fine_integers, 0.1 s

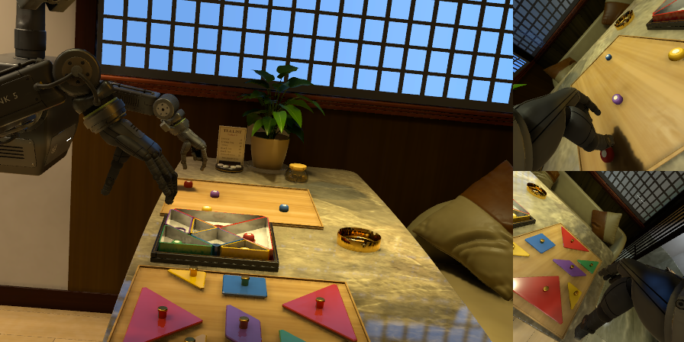R 364 -441 263, 0 0 -100, 100 0 0, 81, tips 13 -10 103, 18 89 104, 3 90 105, -11 90 102, -24 88 86. L 391 496 87, 0 3 -100, -100 -1 0, 25, tips 13 -14 105, 13 -66 106, 5 -36 62, -8 -34 55, -17 -33 50. Base. Camera 504 -1380 539, 4 97 -23, 99 -2 10
36443,-44071,26334,-22178,-22206,-6,8060,1254,-1035,10329,1775,8899,10427,331,8962,10528,-1055,8990,10218,-2367,8784,8576,39092,49583,8691,-22190,21943,325,2467,1299,-1374,10476,1263,-6557,10562,531,-3643,6210,-791,-3350,5546,-1742,-3265,4990,0,0,0

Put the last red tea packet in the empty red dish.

36461,-44084,26307,-22175,-22198,-10,8060,1252,-1034,10329,1776,8898,10428,330,8961,10529,-1056,8989,10218,-2368,8783,8577,37656,54299,6615,-22314,22080,64,2472,1310,-1346,10478,1266,-6564,10561,529,-3644,6220,-796,-3345,5551,-1722,-3268,4994,5,23,1
